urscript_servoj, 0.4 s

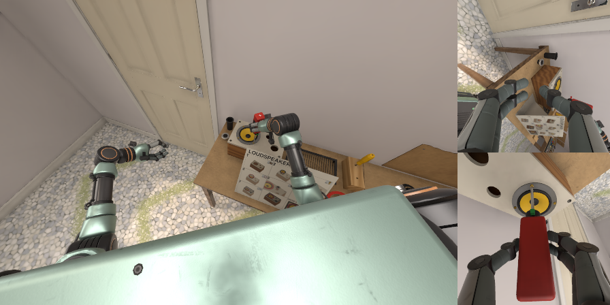R joints 4 11 111 13 -73 -92, 575 -263 1093, 66 7 -75, -10 99 0, 35, tips 0 -26 145, 12 26 146, -12 26 146. L joints 12 19 81 66 -70 111, 575 210 1031, 41 -68 -61, 32 -52 79, 17, tips 0 17 145, 12 -16 147, -12 -17 147. Torso joints 924. Base. Camera 117 -13 1670, 50 -11 -86, -21 -98 0
servoj([0.0696, 0.1839, 1.9428, 0.2238, -1.2788, -1.6011]) # right
rq_move(184) # right
set_thumb([0.000, -0.026, 0.145]) # right
set_index([0.012, 0.026, 0.146]) # right
set_middle([-0.012, 0.026, 0.146]) # right
servoj([0.2136, 0.3298, 1.4098, 1.1577, -1.2296, 1.9406]) # left
rq_move(221) # left
set_thumb([0.000, 0.017, 0.145]) # left
set_index([0.012, -0.016, 0.147]) # left
set_middle([-0.012, -0.017, 0.147]) # left
set_torso([0.924])
set_base([0.000, 0.000, 0.0000])

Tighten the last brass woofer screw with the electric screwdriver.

servoj([0.0666, 0.1816, 1.9223, 0.2228, -1.2721, -1.6048]) # right
rq_move(214) # right
set_thumb([0.000, 0.011, 0.126]) # right
set_index([0.012, -0.003, 0.135]) # right
set_middle([-0.012, -0.003, 0.134]) # right
servoj([0.2169, 0.3277, 1.4071, 1.1547, -1.2310, 1.9413]) # left
rq_move(222) # left
set_thumb([0.000, 0.018, 0.145]) # left
set_middle([-0.012, -0.016, 0.147]) # left
set_base([0.000, 0.000, -0.0001])
